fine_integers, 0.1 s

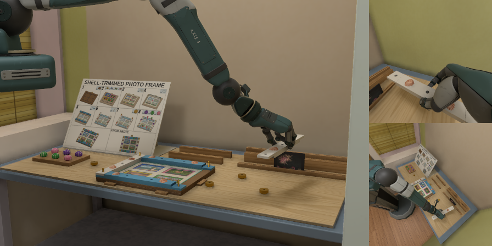R 684 -353 957, 53 20 -82, 36 -93 1, 18, tips 16 23 124, 15 67 125, 7 45 64. Base. Camera -268 -1136 1259, 60 78 -19, 79 -61 -1
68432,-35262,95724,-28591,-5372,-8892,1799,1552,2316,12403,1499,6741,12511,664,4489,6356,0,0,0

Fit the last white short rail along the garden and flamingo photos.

65961,-30598,94496,-28307,-5675,-9094,314,1702,3616,12153,1665,5516,12230,663,4525,6291,0,0,1
